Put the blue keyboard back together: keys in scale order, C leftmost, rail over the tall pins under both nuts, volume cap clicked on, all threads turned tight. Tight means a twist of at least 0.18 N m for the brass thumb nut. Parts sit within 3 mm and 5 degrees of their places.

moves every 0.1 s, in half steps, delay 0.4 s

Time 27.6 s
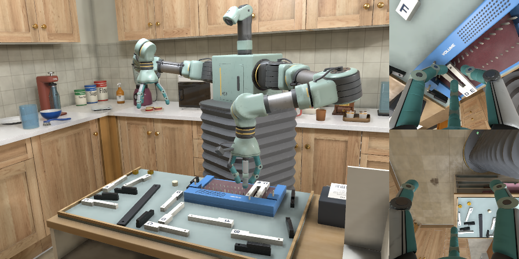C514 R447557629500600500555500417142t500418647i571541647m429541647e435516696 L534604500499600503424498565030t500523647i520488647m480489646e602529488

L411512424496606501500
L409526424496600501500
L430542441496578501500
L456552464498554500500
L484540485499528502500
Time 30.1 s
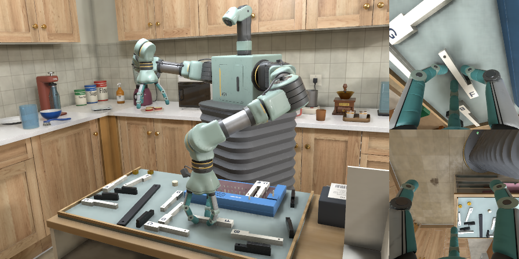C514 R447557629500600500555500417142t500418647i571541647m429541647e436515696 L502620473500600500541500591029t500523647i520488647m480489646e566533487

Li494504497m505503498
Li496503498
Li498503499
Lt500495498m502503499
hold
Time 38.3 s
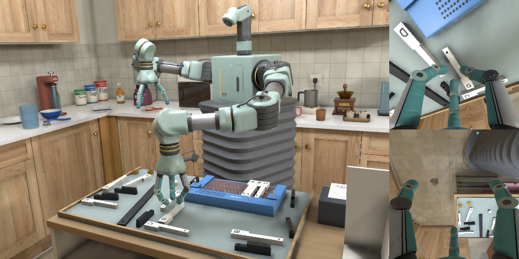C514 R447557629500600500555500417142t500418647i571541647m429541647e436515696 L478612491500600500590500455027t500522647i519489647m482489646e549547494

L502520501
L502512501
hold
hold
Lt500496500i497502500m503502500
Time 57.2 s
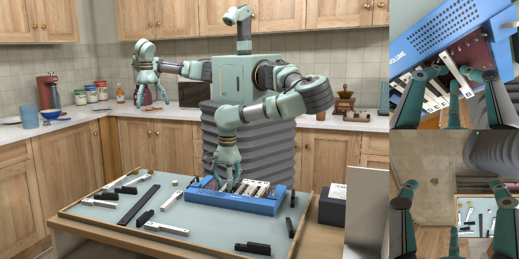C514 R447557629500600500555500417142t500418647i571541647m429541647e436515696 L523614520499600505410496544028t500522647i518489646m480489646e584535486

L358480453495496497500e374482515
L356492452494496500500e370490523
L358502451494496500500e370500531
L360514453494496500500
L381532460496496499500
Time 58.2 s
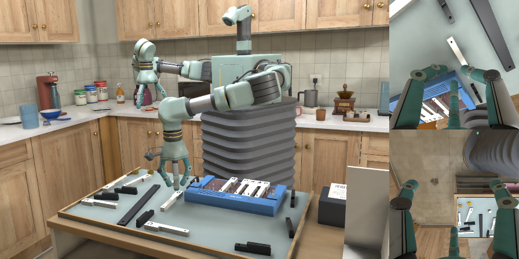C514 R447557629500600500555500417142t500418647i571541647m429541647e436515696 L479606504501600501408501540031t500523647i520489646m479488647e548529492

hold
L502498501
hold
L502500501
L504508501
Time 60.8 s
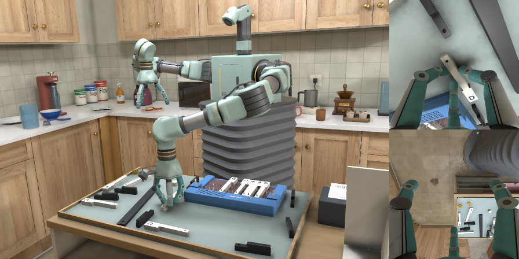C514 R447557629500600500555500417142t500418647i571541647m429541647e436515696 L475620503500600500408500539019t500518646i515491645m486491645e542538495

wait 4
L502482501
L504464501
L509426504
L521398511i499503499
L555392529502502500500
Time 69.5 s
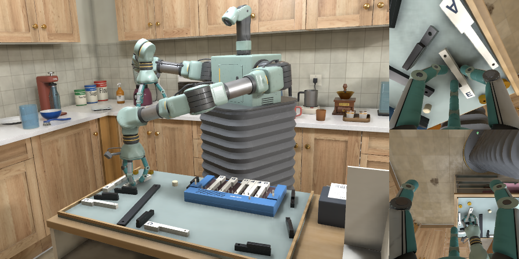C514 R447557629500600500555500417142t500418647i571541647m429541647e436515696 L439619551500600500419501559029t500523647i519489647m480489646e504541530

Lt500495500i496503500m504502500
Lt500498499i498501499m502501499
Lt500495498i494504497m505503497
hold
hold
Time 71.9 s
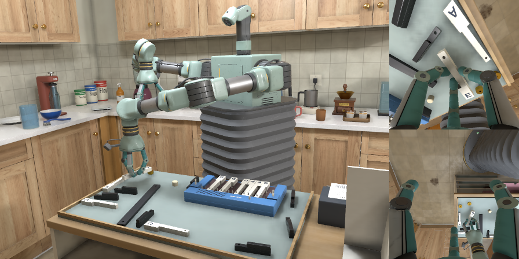C514 R446557629500600500555500417142t500418647i571541647m429541647e436515696 L439608551500600500419500558017t500518646i513492645m486491646e504535529

L652492449502490500500
L652496449503488497500
L652498449503490497500
L652500449503490497500
L652504449501490498500
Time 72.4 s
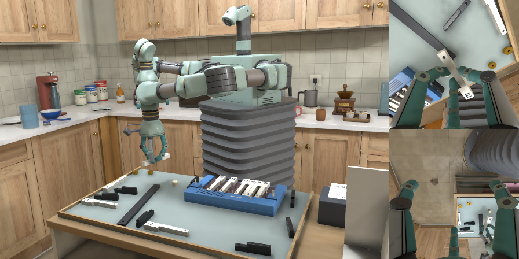C514 R447557629500600500555500417142t500418647i571541647m429541647e436515696 L462596543500600501416499554017t500518646i513492645m486491646e520524510

L645522453501490498500
L631542456501492498500
L594562470
L554568484501496498500
L521550495
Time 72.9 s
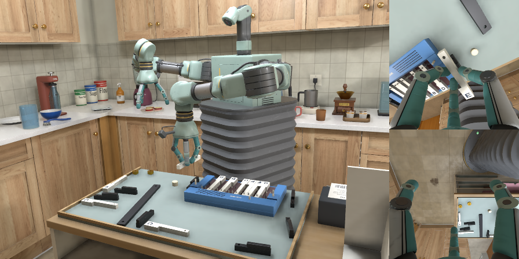C514 R447557629500600500555500417142t500418647i571541647m429541647e436515697 L493596533500600502412499547017t500518646i513492645m486491646e546524493

hold
hold
L502500501
hold
hold
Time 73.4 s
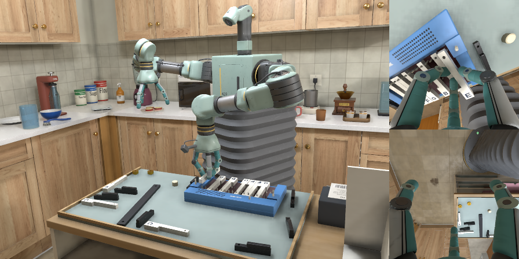C514 R447557629500600500555500417142t500418647i571541647m429541647e436515696 L508608528501600504410500544017t500518646i513492645m486491646e563530488

Li497502498m502503498
hold
L499498502
Li499502499m502502499
hold
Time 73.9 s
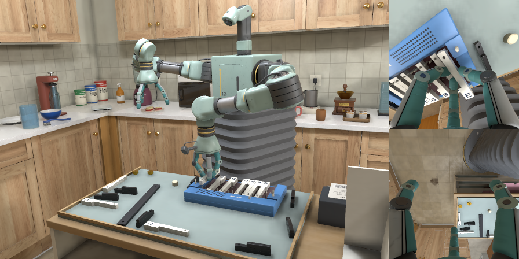C514 R447557629500600500555500417142t500418647i571541647m429541647e436515696 L508608528502600503410500544017t500518646i513492645m486491646e563531488

hold
L502496501
hold
hold
L502498501505500503500
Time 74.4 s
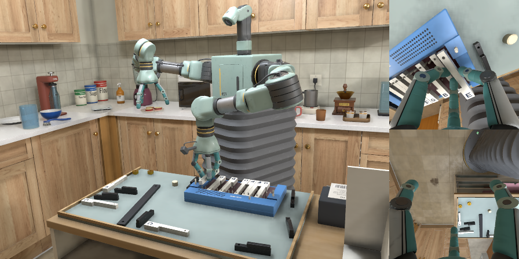C514 R447557629500600500555500417142t500418647i571541647m429541647e436515696 L507608528502600503410500544016t500518646i512491645m487491645e563531488

L502500501510498506500
L502504501
L502510501
L502514501i500503500
L502516501498502500500
L502514501
L502510501497504503500t500497498m501502499
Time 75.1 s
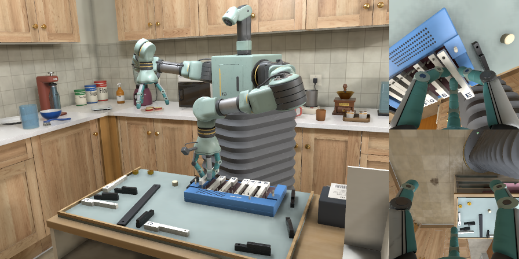C514 R447557629500600500555500417142t500418647i571541647m429541647e436515696 L507609528499600508410496543016t500518646i512491645m487491645e565532487

L502506501t500499500i500501500m500501500
Lt500501500i501500500m499500500
Lt500502500i502499500m498499500
L502498501t500502500m498499500
Li502499500m498499500
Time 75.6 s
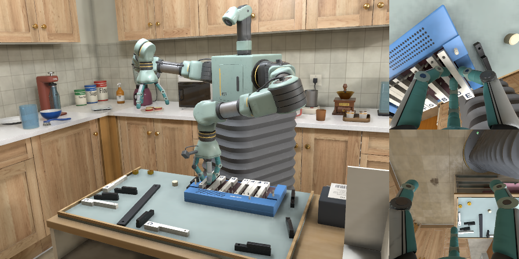C514 R447557629500600500555500417142t500418647i571541647m429541647e436515696 L507612528499600507411496545016t500518646i513491645m487491645e565534487

hold
Lt500501500i502499501m498499501
L504496501i503499501m498499501
Lm497499501
hold
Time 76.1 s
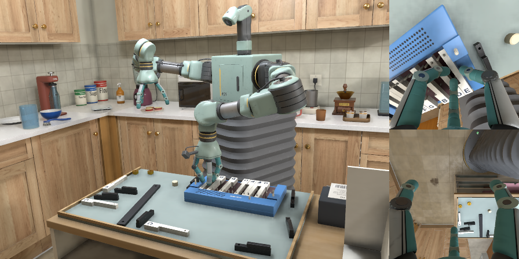C514 R447557629500600500555500417142t500418647i571541647m429541647e436515696 L507612528498600506411495545022t500520647i515490645m485490645e565534487

hold
L500472492i501500500
L496448476
L486432437
L477438401
L471452369
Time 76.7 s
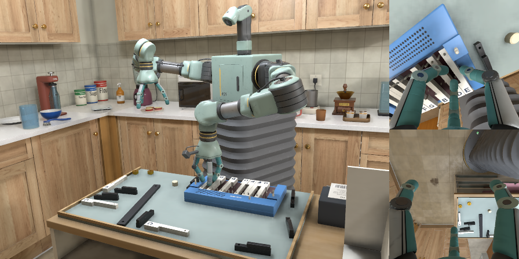C514 R447557629500600500555500417142t500418647i571541647m429541647e436515696 L508612528498600506411495545026t500521647i518489646m482489646e566534487

L468466356
L466474350
L466478348
L466480350
L466480350498502500500
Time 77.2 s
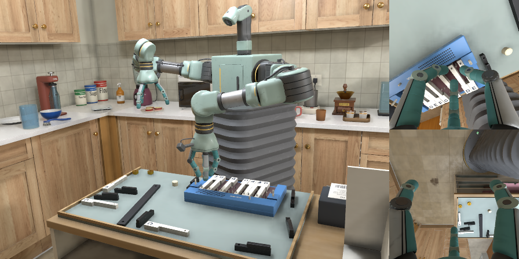C514 R447557629500600500555500417142t500418647i571541647m429541647e436515696 L504601512498600506411495545026t500521647i518489646m482489646e570527486

L466480350
L467484354
L473496379
L481506410
L489508449
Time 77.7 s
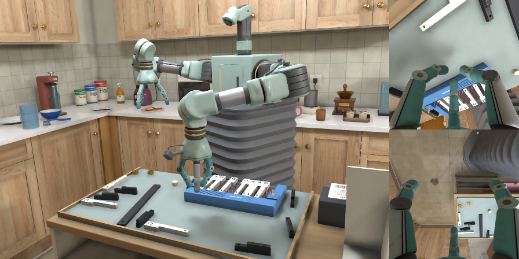C514 R447557629500600500555500417142t500418647i571541647m429541647e436515696 L497597480498600507411495545026t500521647i518489646m482489646e567525487

L496504476
hold
hold
hold
hold
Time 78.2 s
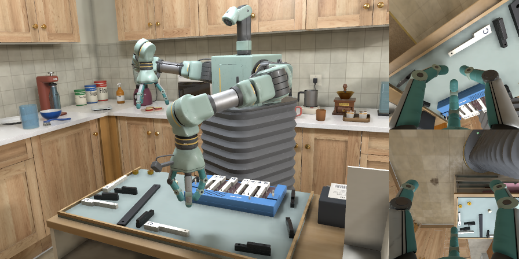C514 R447557629500600500555500417142t500418647i571541647m429541647e436515696 L492598459498600507411496546026t500521647i518489646m482489646e554526490

hold
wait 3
B502497496
B506486485
B513472469
B518458454
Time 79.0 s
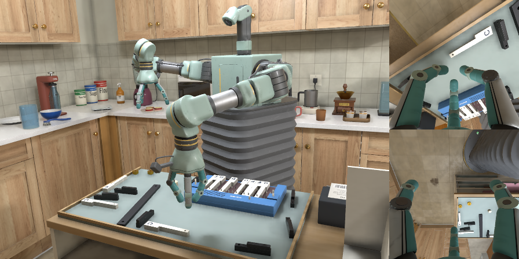C514 R447557629500600500555500417142t500418647i571541647m429541647e436515697 L491598459498600506411496546026t500521647i518489646m482489646e553526490

B522449444
B523445440
B522448442
B519456451
B513469465
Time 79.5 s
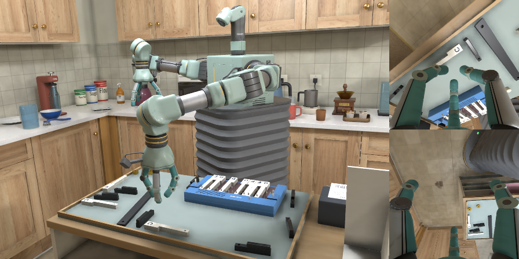C514 R437557646500600501547501412142t500418647i571541647m429541647e433516712 L465598473498600507416495554026t500521647i518489646m482489646e533526497

L516498490 B507484482
hold
hold
hold
hold
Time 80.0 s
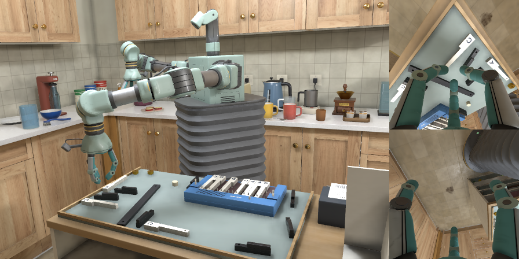C514 R421558684501600499531499405142t500418647i571541647m429541647e428515749 L419597508500600506426497568026t500521647i518489646m482489646e490526519

hold
hold
hold
hold
hold
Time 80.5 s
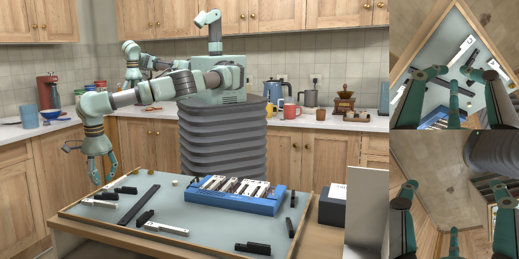C514 R422557681500600500531500405142t500418647i571541647m429541647e429515750 L420598506500600507426495568026t500521647i518489646m482489646e488526520

hold
hold
hold
L527502485500484500500t500502500i502499500m498499500
L557506463500466500500
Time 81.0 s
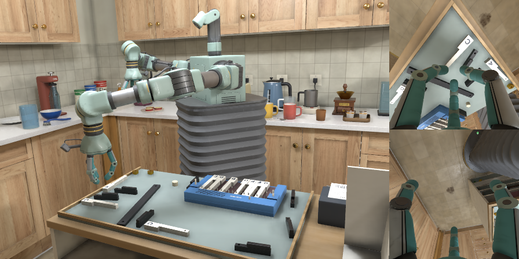C514 R422557683500600500531500405142t500418647i571541647m429541647e429515751 L419598507500600506426496568026t500521647i518489646m482489646e487526520

L593514435500436498500
L612518422500412498500
L619520416499394496500
L616520421499386496500
L611518425499384496500
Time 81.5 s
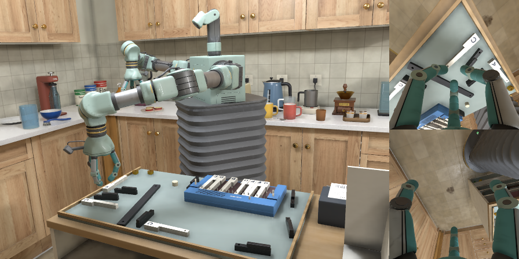C514 R421557683500600500531500405142t500418647i571541647m429541647e429515750 L424598503499600506420496559029t500523647i520489646m480488646e491526518

L606518428499384494500
L606516428499384494500
L609518425497384495500
L618520419495386495500
L620524418495392495500
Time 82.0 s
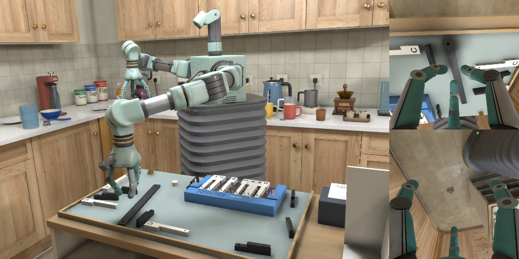C514 R422557682500600500531500405142t500418647i571541647m429541647e429515750 L447603487498600505401498489030t500523647i520488646m480488646e511529509

L606530428497416497500
L581532446497442497500
L550524469498470499500
hold
hold
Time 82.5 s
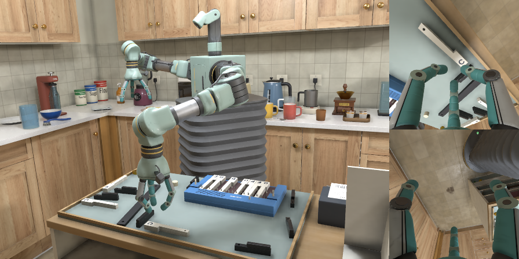C514 R422557682500600500531500405142t500418647i571541647m429541647e429515750 L470608470499600501439500421030t500523647i520488646m480488646e528531506

hold
hold
L500496502500500500500
hold
hold
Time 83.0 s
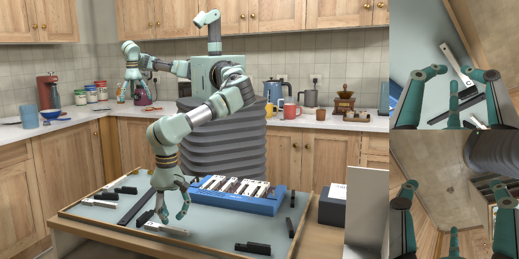C514 R421557682500600500531500405142t500418647i571541647m429541647e429515750 L478612464500600500455500411030t500523647i520488646m480488646e533533506

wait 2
L503496503
L503494503
hold
L501494504
L501496504
hold
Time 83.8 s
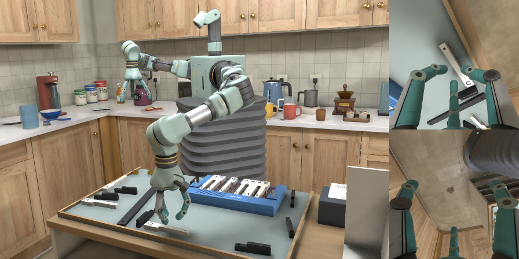C514 R422557682500600500531500405142t500418647i571541647m429541647e429515750 L478612464500600500455500411030t500523647i520488646m480488646e532534506

hold
L503508503
L502520501
L502530501
L502532501
L502528501
L501520504
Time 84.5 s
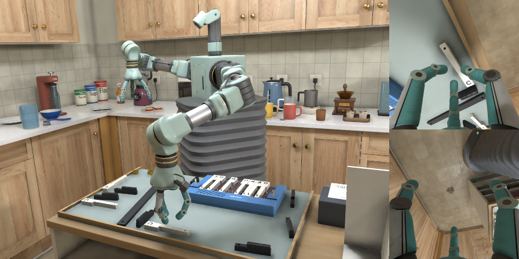C514 R422557682500600500531500405142t500418647i571541647m429541647e429515750 L478612464500600500455500411030t500523647i520488646m480488646e533533506

L501510504
hold
hold
Lt500496500i497502500m503502500
Lt500495500i496502500
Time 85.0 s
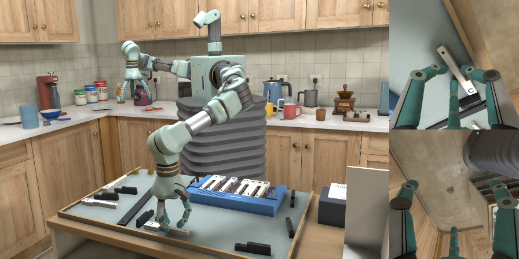C514 R422557682500600500531500405142t500418647i571541647m429541647e429515750 L478619464500600500455500411030t500523647i520488646m480488646e531536506

Lt500495500i496502500m503502500
Lt500496500i496502500m504502500
Lt500498499i498501499m502501499
Lt500496498i495503498m505503498
hold
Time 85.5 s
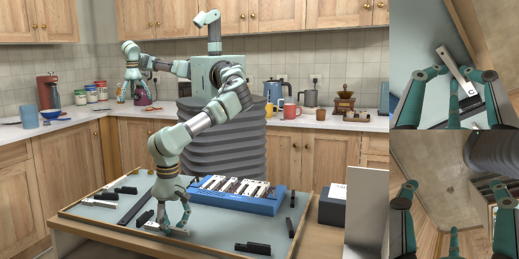C514 R422557682500600500531500405142t500418647i571541647m429541647e429515750 L478619464500600500455500411024t500520647i518490646m482489646e531537506

Lt500495498i495503498
Li497503499
hold
Lm502503499
hold
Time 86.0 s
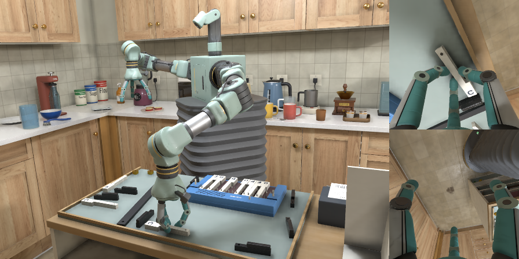C514 R422557682500600500531500405142t500418647i571541647m429541647e429515750 L478619464500600500455500411018t500517646i514491646m486491645e531537506

hold
hold
hold
Li499504499
hold
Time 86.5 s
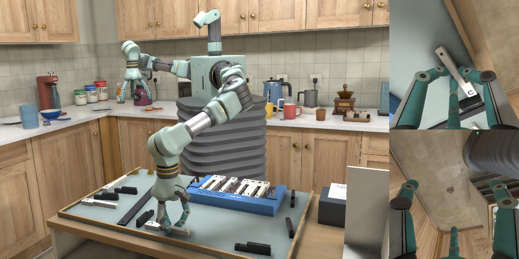C514 R422557682500600500531500405142t500418647i571541647m429541647e429515750 L478619464500600500455500411017t500517646i514491646m486491645e531537506

hold
L501482504
L503464505500502500500
L519432512500510500500
L541410523500524500500m501504499
L578412540500540500500
L609432557502558500500
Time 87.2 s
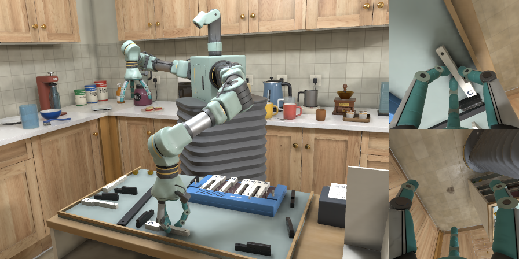C514 R422557682500600500531500405142t500418647i571541647m429541647e429515750 L478619464500600500455500411017t500517646i514492646m486491645e531536506

L633462570502572500500
L643480575504582499500i497502498m503502498
L645492577504588499500e648502545
L645496577504592499500e644504554
L645498577504594501500
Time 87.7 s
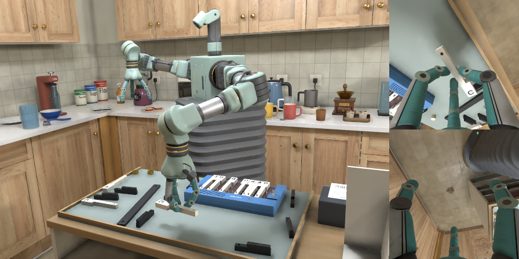C514 R421557682500600500531500405142t500418647i571541647m429541647e429515750 L488605469500600500439500421017t500517646i514492646m486491645e547530506

L645498577504596501500
L645498577504592501500e625482580
L645498577502588501500i499503499m501503499e622476591
L645500577502580501500e613472597
L640506574502570501500e602470600
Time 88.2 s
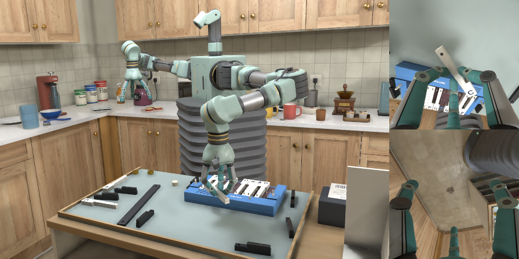C514 R422557682500600500531500405142t500418647i571541647m429541647e429515750 L517603484501600501404501471016t500517646i513491645m487491645e579530515

L614518560502552500500e576480582
L581528543502534500500
L543526524502518500500
L519516512
hold
